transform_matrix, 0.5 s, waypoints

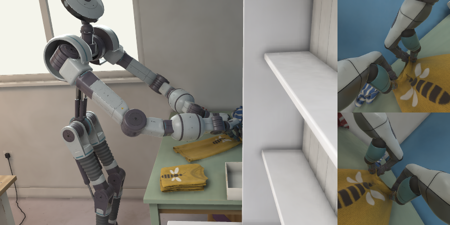R 863 114 819, 38 32 -87, 34 83 45, 0, tips 23 46 154, 26 67 156, 5 62 155. L 797 189 819, 38 30 -87, -88 -17 -44, 0, tips 19 -43 153, 28 -63 155, 7 -64 156. Base. Camera 997 -1744 1685, -26 90 -35, 96 26 -7
right matrix: -0.860 0.339 0.383 0.863 0.466 0.826 0.316 0.114 -0.209 0.450 -0.868 0.819; gripper: 0.000; thumb: 0.023 0.046 0.154; index: 0.026 0.067 0.156; middle: 0.005 0.062 0.155
left matrix: 0.281 -0.880 0.382 0.797 -0.939 -0.169 0.300 0.189 -0.200 -0.443 -0.874 0.819; gripper: 0.000; thumb: 0.019 -0.043 0.153; index: 0.028 -0.063 0.155; middle: 0.007 -0.064 0.156
base: 0.000 0.000 0.000

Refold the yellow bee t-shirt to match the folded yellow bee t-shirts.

right matrix: -0.907 0.215 0.363 0.871 0.354 0.855 0.378 0.164 -0.229 0.471 -0.852 0.814; thumb: 0.025 0.078 0.140; index: 0.029 0.043 0.146; middle: 0.007 0.051 0.149
left matrix: 0.411 -0.837 0.361 0.793 -0.885 -0.272 0.377 0.230 -0.217 -0.475 -0.853 0.814; thumb: 0.025 -0.076 0.140; index: 0.029 -0.041 0.145; middle: 0.006 -0.052 0.149
